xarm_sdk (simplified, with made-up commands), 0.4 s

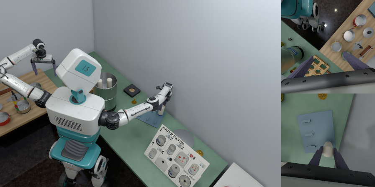R 570 -510 105, 0 1 -100, 89 -45 0, 44. L 302 386 406, 0 0 -100, -32 95 0, 128. Base. Camera -756 -521 1586, 69 11 -72, 28 -95 11
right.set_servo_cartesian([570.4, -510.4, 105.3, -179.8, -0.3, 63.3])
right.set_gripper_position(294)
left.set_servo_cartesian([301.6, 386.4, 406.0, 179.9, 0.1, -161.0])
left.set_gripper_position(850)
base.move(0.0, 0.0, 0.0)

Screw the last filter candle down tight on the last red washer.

right.set_servo_cartesian([564.7, -482.9, 172.0, -180.0, -0.3, 68.8])
right.set_gripper_position(241)
left.set_servo_cartesian([301.5, 386.4, 406.0, 179.9, 0.1, -161.0])
